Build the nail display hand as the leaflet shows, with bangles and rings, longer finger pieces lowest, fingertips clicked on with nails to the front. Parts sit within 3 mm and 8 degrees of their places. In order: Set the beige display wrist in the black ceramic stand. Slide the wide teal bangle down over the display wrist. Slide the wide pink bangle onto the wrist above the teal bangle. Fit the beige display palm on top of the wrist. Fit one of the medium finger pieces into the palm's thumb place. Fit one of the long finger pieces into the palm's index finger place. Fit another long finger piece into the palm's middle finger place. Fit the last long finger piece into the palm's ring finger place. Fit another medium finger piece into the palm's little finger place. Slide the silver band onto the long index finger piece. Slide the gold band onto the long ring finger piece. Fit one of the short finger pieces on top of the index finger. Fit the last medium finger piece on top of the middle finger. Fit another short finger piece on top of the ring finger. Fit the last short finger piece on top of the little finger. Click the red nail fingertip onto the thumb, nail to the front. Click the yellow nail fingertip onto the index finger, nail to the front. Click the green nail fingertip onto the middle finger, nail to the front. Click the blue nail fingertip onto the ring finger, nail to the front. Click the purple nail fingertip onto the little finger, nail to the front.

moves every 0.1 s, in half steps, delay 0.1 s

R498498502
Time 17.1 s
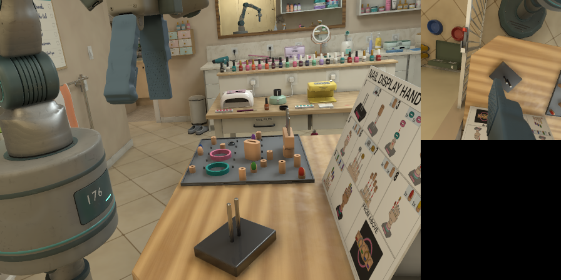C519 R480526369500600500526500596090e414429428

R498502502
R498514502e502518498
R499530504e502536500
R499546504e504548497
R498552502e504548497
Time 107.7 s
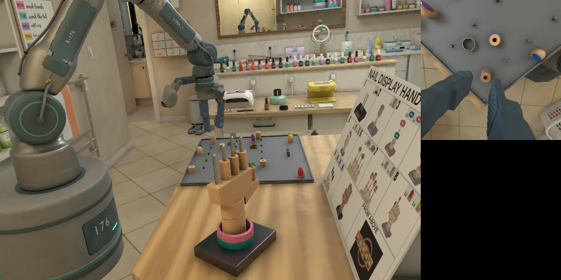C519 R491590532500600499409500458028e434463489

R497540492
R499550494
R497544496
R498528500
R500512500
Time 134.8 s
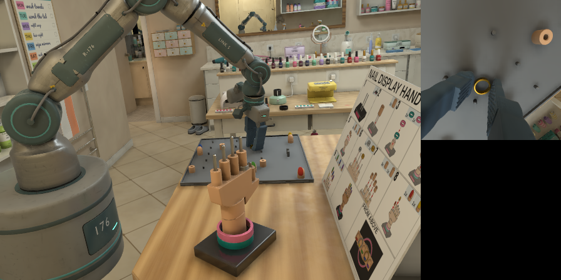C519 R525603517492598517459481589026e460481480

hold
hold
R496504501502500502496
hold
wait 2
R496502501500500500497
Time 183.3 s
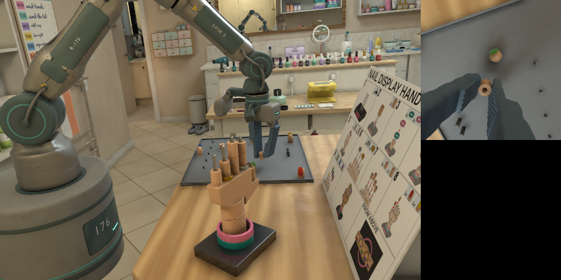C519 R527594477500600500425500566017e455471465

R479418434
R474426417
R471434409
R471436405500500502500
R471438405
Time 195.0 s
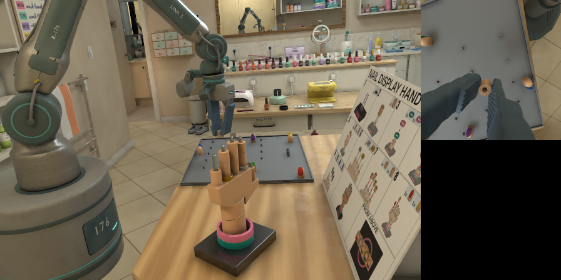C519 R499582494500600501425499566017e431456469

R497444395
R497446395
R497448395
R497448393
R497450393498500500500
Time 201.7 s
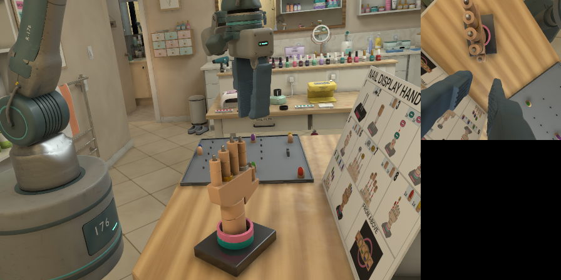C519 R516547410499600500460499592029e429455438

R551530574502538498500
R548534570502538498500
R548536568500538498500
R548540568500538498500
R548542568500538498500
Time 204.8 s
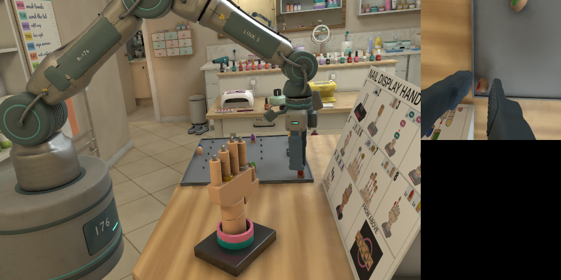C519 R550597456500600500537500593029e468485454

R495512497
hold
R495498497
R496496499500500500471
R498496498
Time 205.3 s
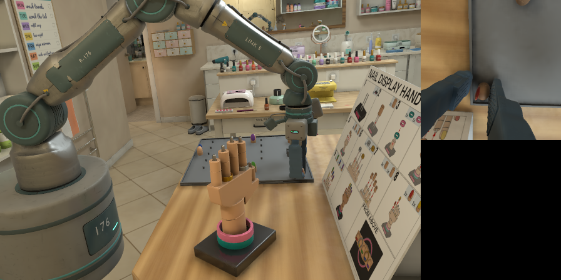C519 R550601455500600500537500593029e469486454

hold
hold
hold
hold
hold
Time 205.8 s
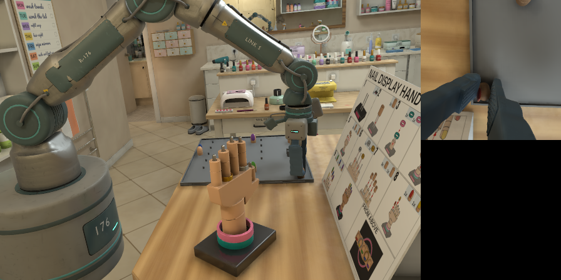C519 R550601455500600500537500593017e469486454

hold
R498468498
R498436498
R498404498500504498500
R496396499500512500500
R495390497500526500500
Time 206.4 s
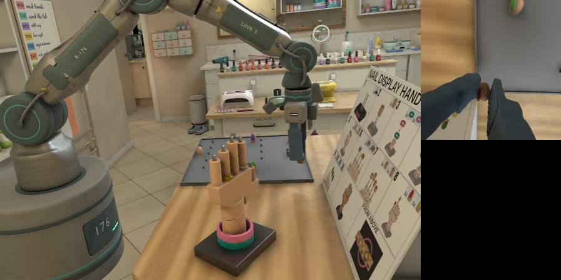C519 R549588455500600500539500592017e465481454

R495390495500540500500
R492390489498552498500
R490390483498558498500
R484394472500562498500
R476398461500564498500
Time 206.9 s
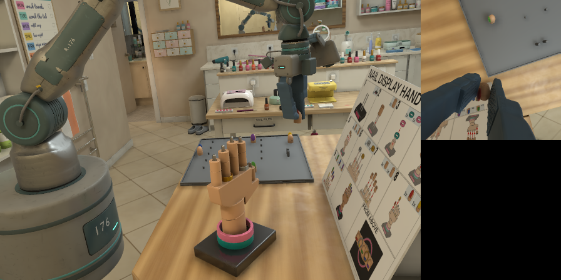C519 R548560453501600499573500569017e456472454

R466412446499568496500
R458426433499570496500
R450452420499572496500
R445474411500572498500
R442498405500570498500
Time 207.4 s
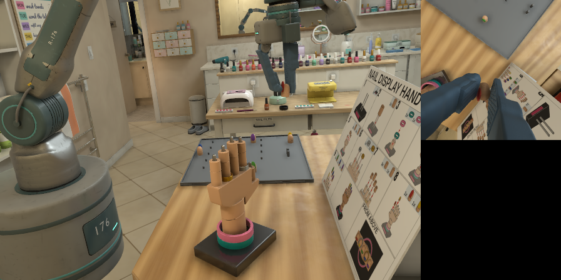C519 R539543437504600498599496514017e444462448

R442510405499568496500
R443520407499566496500
R443524411499562496500
R445528411500556498500
R445524413500550498500
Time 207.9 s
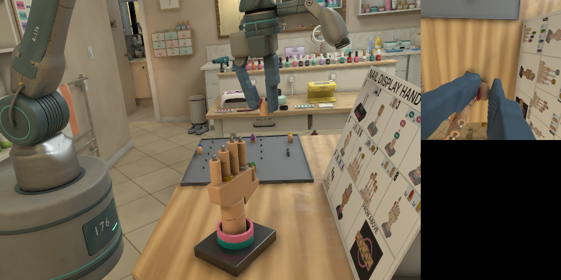C519 R525547413506600496590493456017e434457441

R453516426500540498500
R462508445498528498500
R480502471498514498500
hold
R498498500
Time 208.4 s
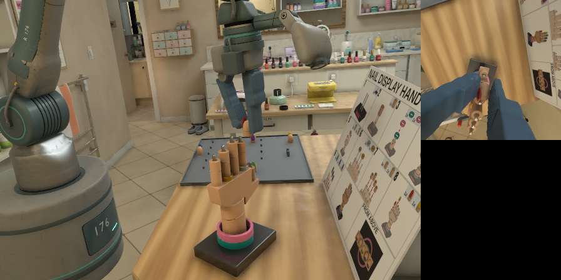C519 R516551398506600495575492434017e429455436

hold
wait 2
R499496504
R499498506
R499498504
hold
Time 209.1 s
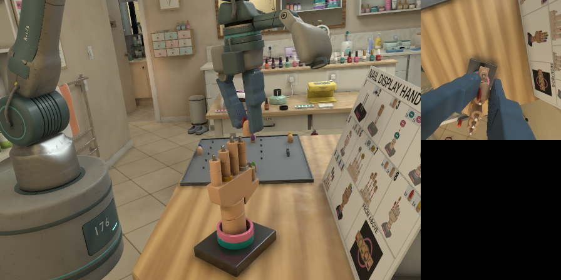C519 R516551399506600495575492434017e429455436

hold
R498514500498500498500
R498532498495500495500
R498548498495500495500
R498548500
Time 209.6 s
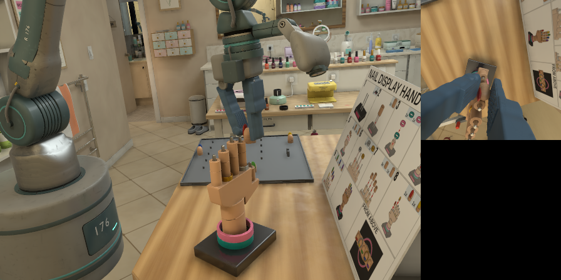C519 R516555399508599493575489435017e429455436

R498542500498500498500
R498532500
R496520503498500500500
R499512504496500503500
R501508504495500505500
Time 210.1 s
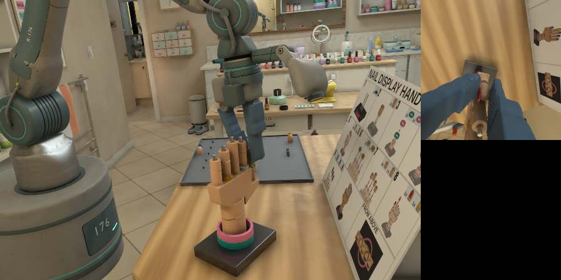C519 R516564398509599491575487435017e432456435

R501510504495500505500
R500510502
R498510500
R498510500
R496512501
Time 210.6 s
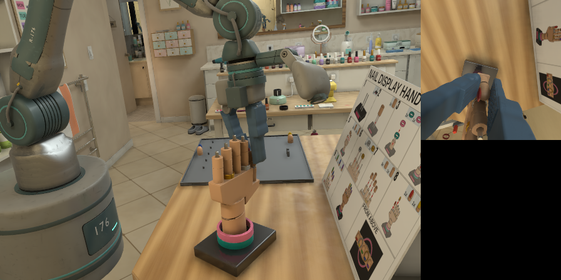C519 R517566399506599488575487435017e434457436

R496514501
R496516499
hold
hold
R496500499504500497500
R494490497507500493500
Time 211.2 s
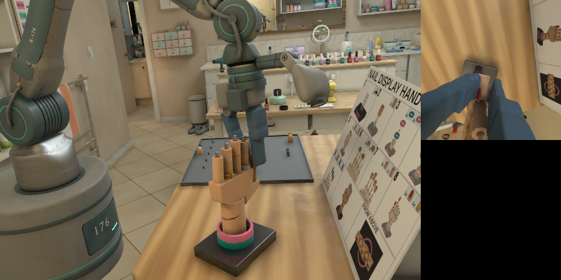C519 R517567399506599488575487435017e435458435

R493484495509500493500
R494484497507500495500
R496488501
hold
hold
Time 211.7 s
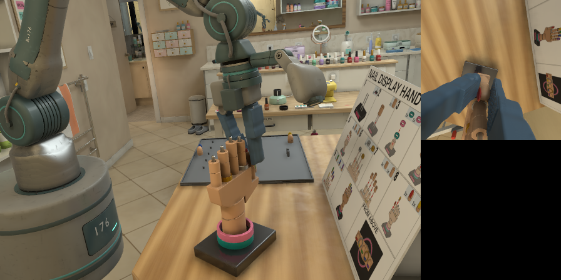C519 R516565398510599494575488434017e432457434

hold
R501498504498500500500
R501502504496500503500
R501504504
R500500502500500500510
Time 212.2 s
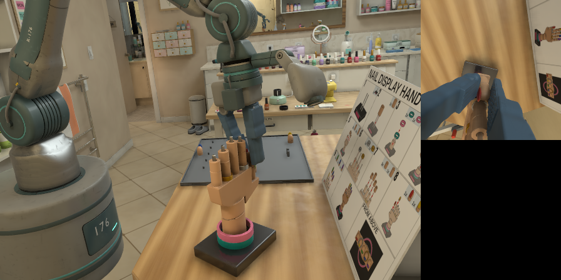C519 R516566398509599492575488435017e432457435

R498496502500500500508
hold
hold
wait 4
R500496500
R500488498
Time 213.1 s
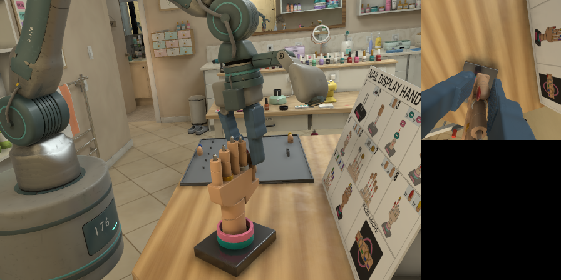C519 R516566398509599492575488435025e433457435

R500462500
R501440508500496500500
R512444545500484500500
R526470583499470504504
R537494608497460505500
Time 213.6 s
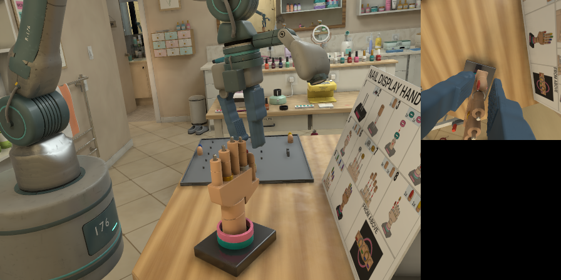C519 R517557401509599492577488438025e430455437

R538506612497456505500
R534512610499452506500
R533514608501448506500
R535518608501444506500
R533518608501442504500
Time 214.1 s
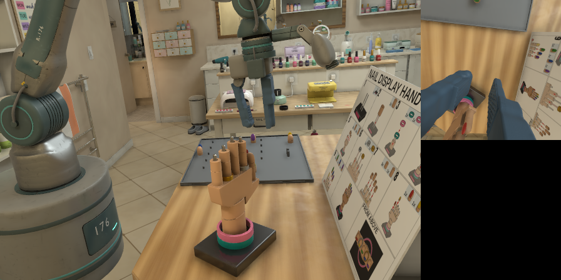C519 R527558428507600493596492474029e436457446

R533520608501440504500
R533522606501438504500
R535524606501438506500
R533526606501438506500
R533526604501436504500
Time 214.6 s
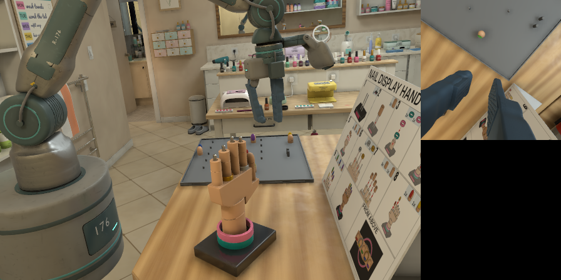C519 R536564456505600495596497527029e445463456

R533528604503436504500
R535528604503438504500
R534532602503440504500
R533534602503440504500
R530536601504442501500
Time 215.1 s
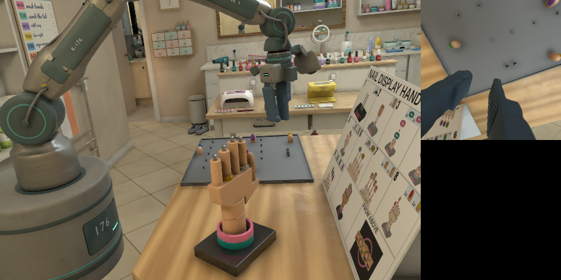C519 R545572483502600497567501574029e457474468

R530536601504446501500
R532538599502450502500
R532542599502454502500
R531544595504458501500
R525538581504466499500
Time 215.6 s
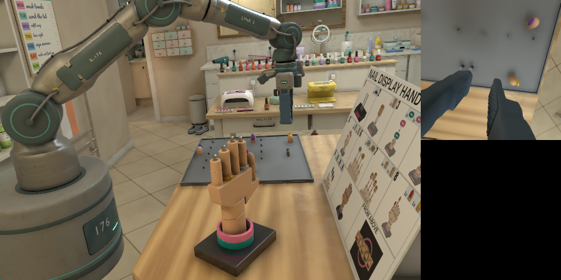C519 R554582509500600498526502597029e467491481

R519530564502474500500
R509516535502486500500
R502504512
hold
hold
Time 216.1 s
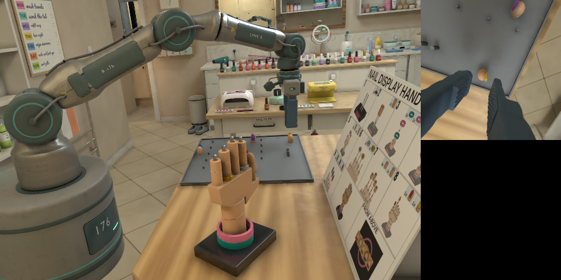C519 R559589523499600499506501600029e472505488

R498498498
hold
R497506496
R497518494500498500500
R495532493
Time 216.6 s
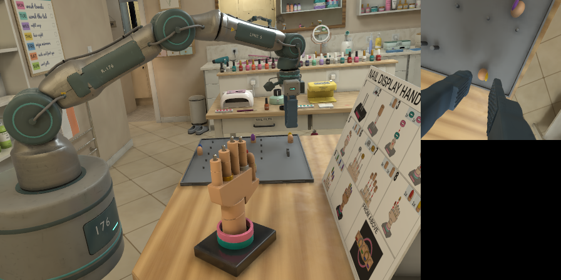C519 R559590523500600500507500600029e473505488

R495542495500498498500
R496544499
R498538498
R498524498
R497512494
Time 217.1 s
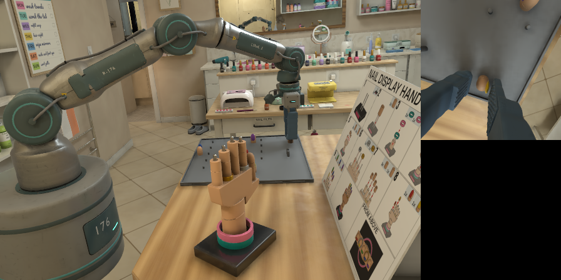C519 R559600523500600500505500600029e474508489

R495504495
hold
R498496498
hold
R498496498500500500471
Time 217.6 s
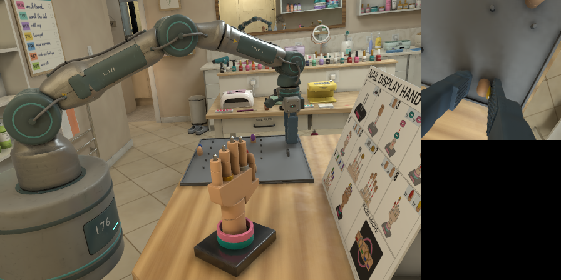C519 R559602522500600500505500600029e474508488

hold
hold
hold
hold
hold
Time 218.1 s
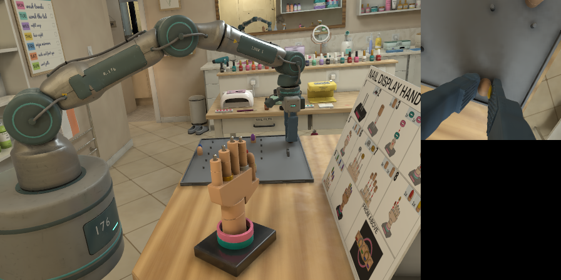C519 R559602522500600500505500600018e474508488

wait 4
R495496497
hold
hold
hold
R492472485500498500500
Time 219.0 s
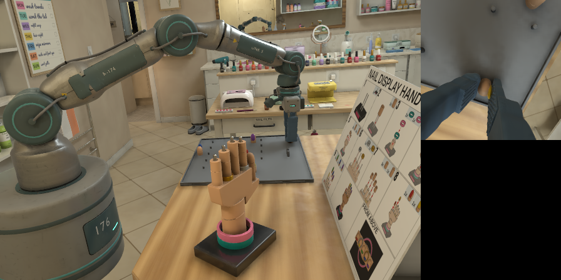C519 R558602522500600500505500600017e474508488

R485446466500494500500
R473430437502490500500
R462436414500486500500
R458440401500484502500
R458444399500482502500
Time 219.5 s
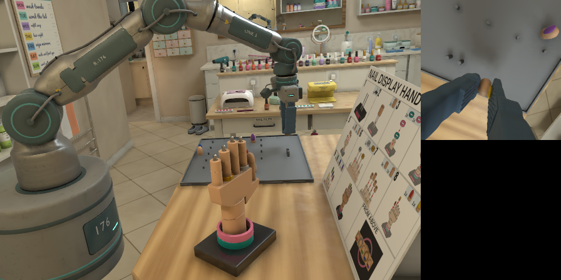C519 R553590508501600500497500600017e469493481

R458446399500480502500
R458448399498478500500
R457448397498478500500
R457450397498476502500
R457450395498476502500
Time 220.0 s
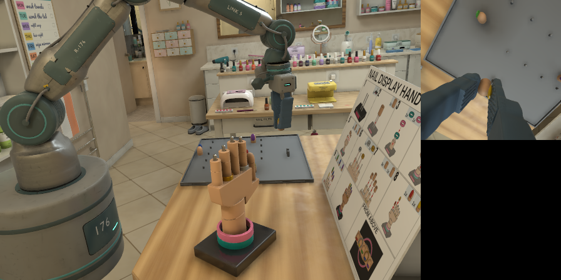C519 R543577482501600501479499598017e458475467

R457450395498476502500
R457452395500476502500
R457452397500476502500
R457454395498476502500
R455454395498474500500
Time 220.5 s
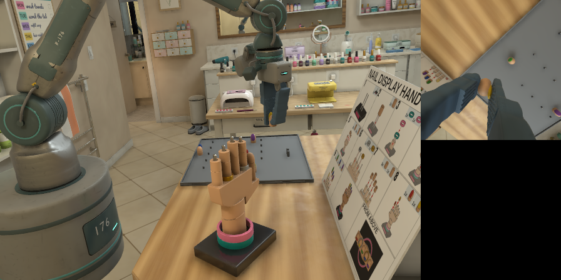C519 R532565456500600502458499591017e446464455

R455454395498474500500
R457454395498476502500
R457456395498478502500
R459458395500478502500
R457458393500478500500
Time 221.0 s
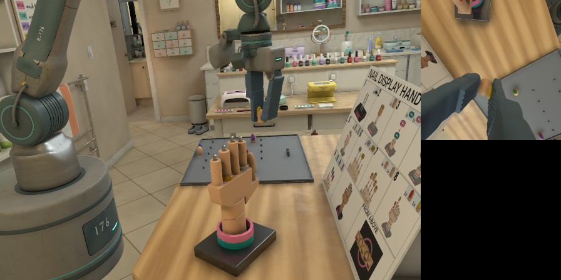C519 R522555430500600501439499579017e435457445

R457460393498480500500
R455462393498482500500
R457466397498484502500
R463478412498488502500
R472490433498492500500
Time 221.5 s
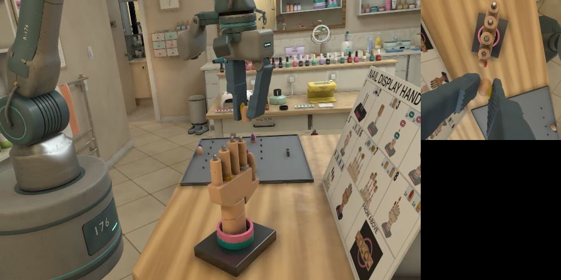C519 R511546403499600502427498568017e428454437

R485498464498496500500
R492498487
R498498500
hold
hold
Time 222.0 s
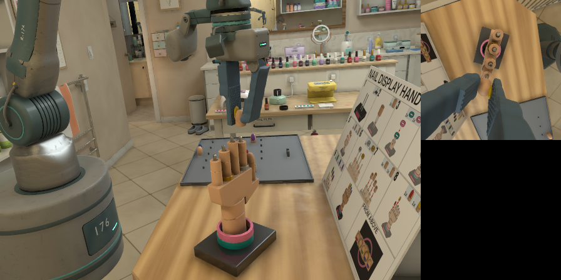C519 R508545396499600501425499566017e426454434

hold
R501498504
hold
hold
R498498502
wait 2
R494508499498500498500
R490518497495500497500
